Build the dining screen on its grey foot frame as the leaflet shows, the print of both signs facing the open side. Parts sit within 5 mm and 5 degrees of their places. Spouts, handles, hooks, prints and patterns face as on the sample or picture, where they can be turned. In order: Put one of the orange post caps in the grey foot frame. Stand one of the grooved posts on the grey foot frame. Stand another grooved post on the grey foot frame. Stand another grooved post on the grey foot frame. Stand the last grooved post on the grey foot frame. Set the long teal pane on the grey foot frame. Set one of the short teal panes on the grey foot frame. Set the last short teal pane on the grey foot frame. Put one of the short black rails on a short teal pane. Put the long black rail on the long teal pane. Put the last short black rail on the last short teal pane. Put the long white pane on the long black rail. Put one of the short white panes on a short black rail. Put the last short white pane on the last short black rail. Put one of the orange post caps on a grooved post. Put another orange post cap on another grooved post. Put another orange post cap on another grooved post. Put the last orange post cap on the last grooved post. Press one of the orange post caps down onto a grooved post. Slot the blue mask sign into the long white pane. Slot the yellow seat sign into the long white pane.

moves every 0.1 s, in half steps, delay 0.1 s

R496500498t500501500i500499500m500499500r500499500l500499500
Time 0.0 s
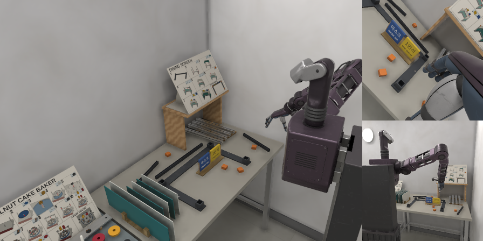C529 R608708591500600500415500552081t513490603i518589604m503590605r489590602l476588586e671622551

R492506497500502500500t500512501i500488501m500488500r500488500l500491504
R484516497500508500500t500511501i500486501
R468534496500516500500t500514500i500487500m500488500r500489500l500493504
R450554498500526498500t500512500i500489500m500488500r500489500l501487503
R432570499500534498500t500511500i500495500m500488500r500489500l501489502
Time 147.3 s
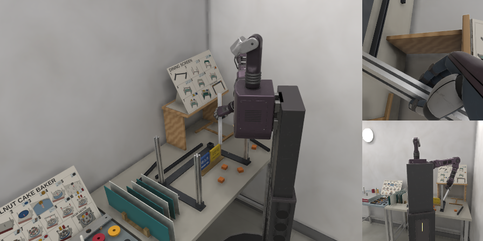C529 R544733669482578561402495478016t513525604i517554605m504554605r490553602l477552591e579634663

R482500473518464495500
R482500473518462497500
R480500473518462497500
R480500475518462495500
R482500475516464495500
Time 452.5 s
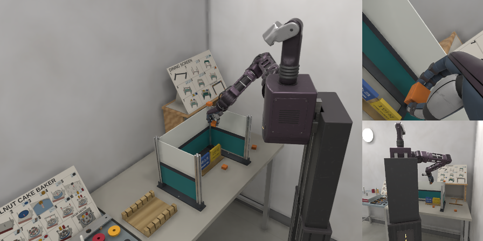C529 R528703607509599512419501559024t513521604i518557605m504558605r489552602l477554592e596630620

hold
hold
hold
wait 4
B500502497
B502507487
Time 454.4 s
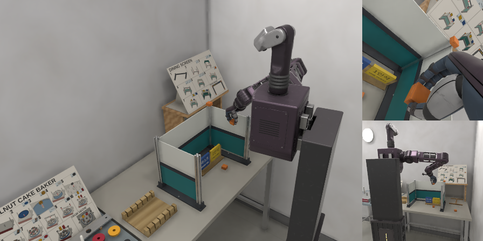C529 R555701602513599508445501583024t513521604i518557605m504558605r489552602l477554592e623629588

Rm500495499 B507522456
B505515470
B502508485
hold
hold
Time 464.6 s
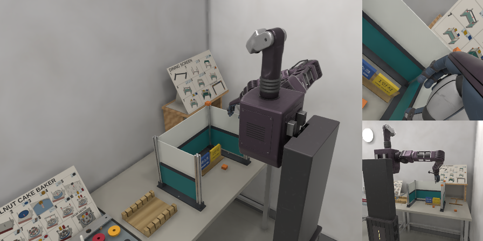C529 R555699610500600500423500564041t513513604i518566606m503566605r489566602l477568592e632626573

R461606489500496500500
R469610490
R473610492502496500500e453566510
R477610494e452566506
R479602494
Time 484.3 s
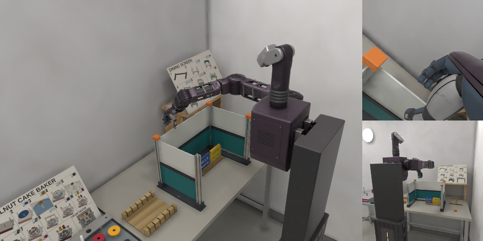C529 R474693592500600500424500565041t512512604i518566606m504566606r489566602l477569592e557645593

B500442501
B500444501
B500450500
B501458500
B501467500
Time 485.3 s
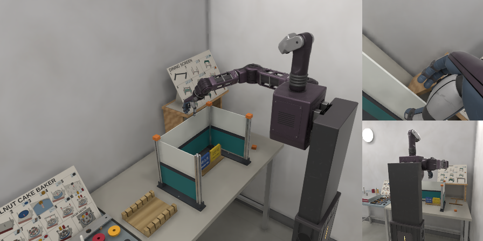C529 R498693618499600500424500565041t512512604i518566606m504566606r489566602l477569592e582645622

hold
hold
hold
hold
hold
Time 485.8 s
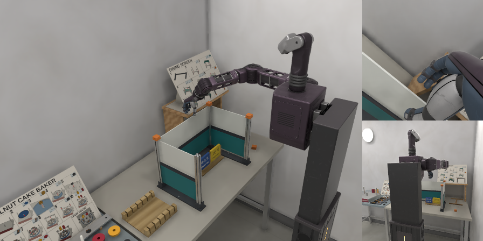C529 R498693619499600500424500565041t512512604i518566606m504566606r489566602l477569592e582645622

hold
hold
R512498505
R527498512
R550498520500498500500
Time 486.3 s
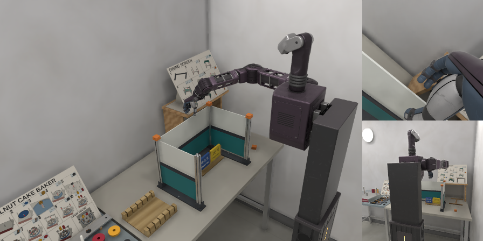C529 R499693620499600500424500565041t512512604i518566606m504566606r489566602l477569592e583645622

R572498527500496500500
R593498533500494500500
R603498536500494500500e603496540
R607500536500494498500e609494534
R609500536500494498500e610490526
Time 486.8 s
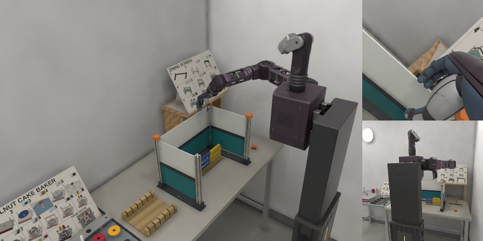C529 R519693628499600500422499562041t512512604i518566606m504566606r489566602l477569592e601645631

R609500534500494498500
R611500536500494500500
R611502536500494500500
R609512536500494500500
R607526534500494498500
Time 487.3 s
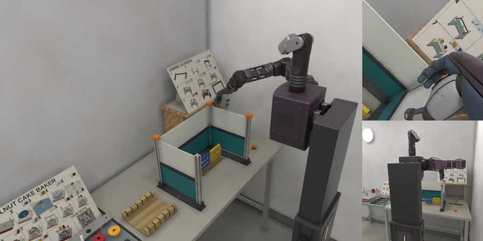C529 R546693637499600500418499558041t512512604i518566606m504566606r489566602l477569592e630644635

R601540532500494498500
R593556531500494498500
R582572528500494500500
R572586525500494500500
R562596519500494500500
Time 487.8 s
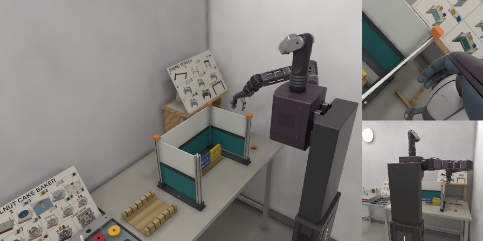C529 R570706645499600500415499553041t512512604i518566606m504566606r489566602l477569592e654647629

R551602516500494498500
R543606515500494500500e500516498
R541608513500494500500
R539608513502494500500
R541608513502494500500
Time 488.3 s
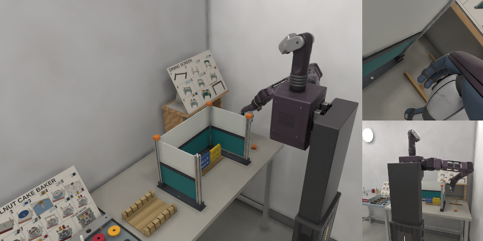C529 R582732649499600500413499549041t512512604i518566606m504566606r489566602l477569592e658651627

R541608513500494500500
R541606513500494500500
R539606513500494500500
R539600511502494500500
R535590509
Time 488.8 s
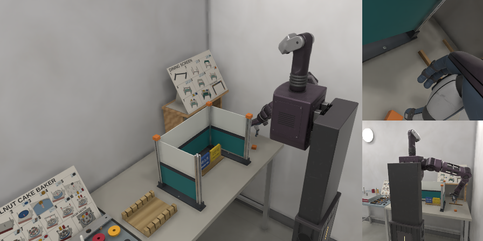C529 R591756652499600500410499544041t512512604i518566606m504566606r489566602l477569592e654663626

R527566506502498500500
R516544505500498500500
R506520504
hold
R498498498
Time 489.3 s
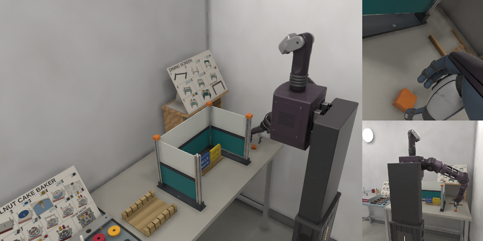C529 R597771654499600500409499542041t512512604i518566606m504566606r489566602l477569592e651674623

hold
hold
R498510498
R498522496
R498534496500500498500
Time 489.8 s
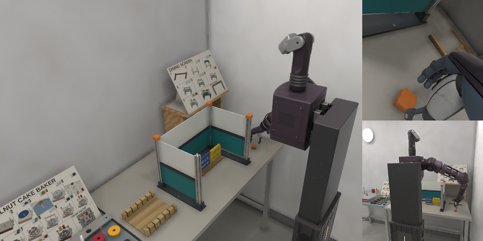C529 R597772654499600500409499542041t512512604i518566606m504566606r489566602l477569592e651674623

R498538496
R498536498
R500528496
R500516498
hold
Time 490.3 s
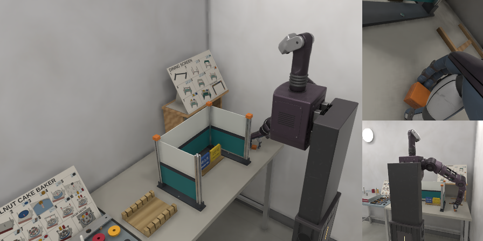C529 R597780654500600500409500542041t512512604i518566606m504566606r489566602l477569592e646681621

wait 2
Rt500505500i500494500m500494500r500495500l500496500
hold
Rt500505500i500494500m500494500r500495500l500496500
Rt500504500i500494500m500494500r500495500l500496500
Rt500504500i500494500m500494500r500495500l500496500
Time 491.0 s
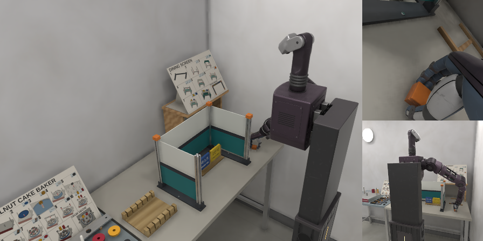C529 R597781654500600500409500542031t512517604i518560606m504560606r489561602l477565592e646682620

Rt500504500i500494500m500494500r500495500l500496500
Rt500503499i500498499m500499499r500492500l500491500
Rt501509498i500496499m500499499
Rt501516496i499494498m500497498l500494500
Rt501516496i499492498
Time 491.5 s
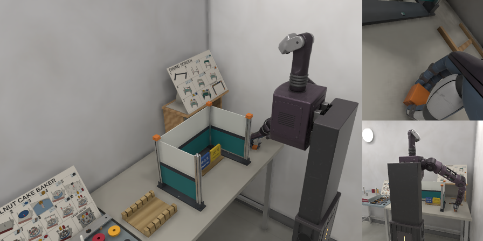C529 R597781654500600500409500542026t512518604i518556606m504557606r489552602l477555592e646682620

Ri499490497m500494498r500499500l500498500
hold
hold
R500492498
R500482498
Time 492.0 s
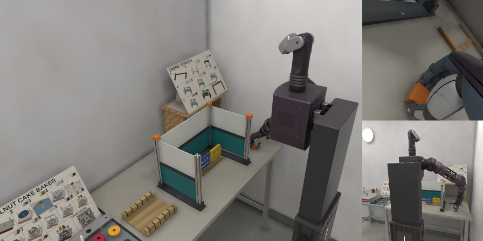C529 R597781654500600500409500542024t512519604i517556605m503556605r489550602l477552592e646682620

R500468500502502500500
R500460500
R500462498
R500472498
R500486498
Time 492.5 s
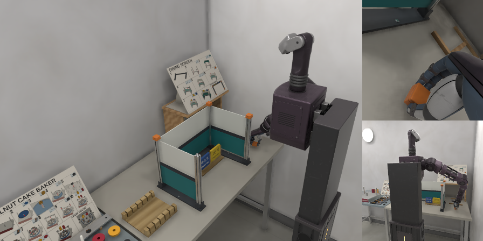C529 R597774654500600501410500543024t512519604i517556605m503556605r489550602l477552592e650677622

hold
R500498498
hold
hold
R498488496498496502500
R495472492496492506500
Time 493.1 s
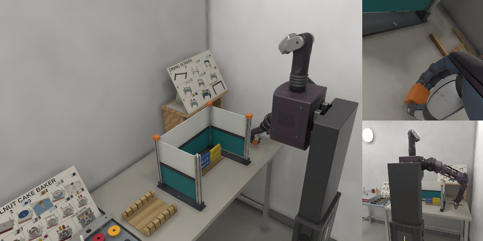C529 R597772654500600501410500543024t512519604i517556605m503556605r489550602l477552592e651675622

R491446489493486511500
R487424481491480515500
R484404477489474517500
R484396473487472519500
R484390473485470519500
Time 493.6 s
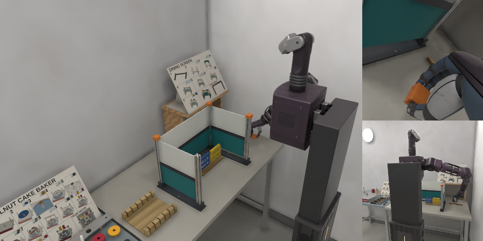C529 R594758651491599495405493531024t512519604i517556605m503556605r489550602l477551592e654663626

R482390471483470519500
R482390471483468519500
R482390473486468521500
R482390473486468521500
R480388473486470521500
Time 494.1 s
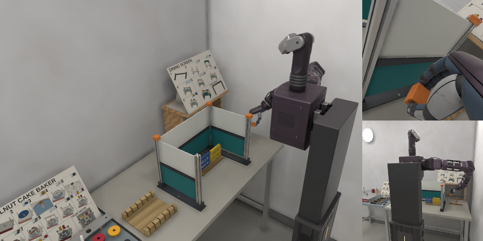C529 R589729643477595478403477505024t512519604i517556605m503556605r489550602l477551592e660649626

R480390473485470519500
R480390473485468519500
R475394468487468519500
R469398460489468517500
R460408449493468513500
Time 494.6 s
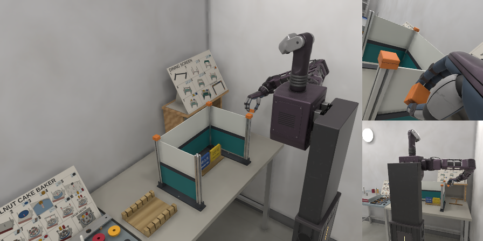C529 R584702636470587461409461483024t512519604i517556605m503556605r489550602l477551592e664645624

R453418437497466510500t500515497i500491498r500499500
R444432426500466506500
R437446417506468502500
R433464409512470497500
R431478405516474495500
